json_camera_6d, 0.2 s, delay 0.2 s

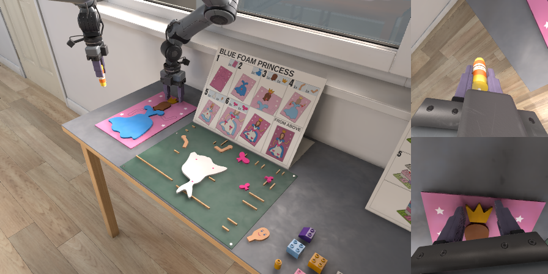R -134 -170 1323, 0 80 60, 91 26 -34, 55. L -441 -273 1296, 0 79 61, -2 61 -79, 26. Base. Camera 1391, 0 -80 -60
{"right": {"position": [-0.134, -0.170, 1.323], "rotation": [0.422, -0.547, 0.723, 0.907, 0.255, -0.336], "gripper": 0.055}, "left": {"position": [-0.441, -0.273, 1.296], "rotation": [1.000, 0.008, -0.015, -0.017, 0.612, -0.791], "gripper": 0.026}, "base": [0.000, 0.000, 0.000]}

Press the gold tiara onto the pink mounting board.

{"right": {"position": [-0.117, -0.165, 1.306], "rotation": [0.422, -0.546, 0.723, 0.906, 0.255, -0.337], "gripper": 0.055}, "left": {"position": [-0.441, -0.273, 1.296], "rotation": [1.000, 0.008, -0.015, -0.017, 0.612, -0.791], "gripper": 0.015}, "base": [0.000, 0.000, 0.000]}
